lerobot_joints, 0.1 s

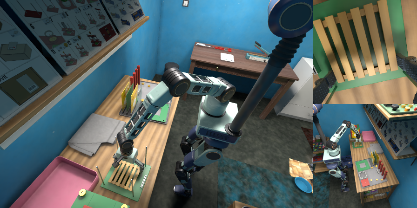R joints -46 61 -3 85 6 36 132, 421 386 12, -3 0 -100, 100 -4 -3, 138. Torso joints 421. Base. Camera 209 768 928, 16 -71 -68, -96 -28 7
{"j1.pos": -46.3, "j2.pos": 60.8, "j3.pos": -3.1, "j4.pos": 85.0, "j5.pos": 6.1, "j6.pos": 35.7, "j7.pos": 132.2, "grip.pos": 100, "t1.pos": 421.1, "forward.pos": 0.0, "left.pos": 0.0, "turn_left.pos": 0.0}

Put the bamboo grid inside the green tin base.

{"j1.pos": -49.3, "j2.pos": 64.4, "j3.pos": -5.3, "j4.pos": 78.3, "j5.pos": 5.0, "j6.pos": 44.5, "j7.pos": 134.9, "grip.pos": 100, "t1.pos": 420.7, "forward.pos": -0.1, "left.pos": -0.1, "turn_left.pos": 0.0}
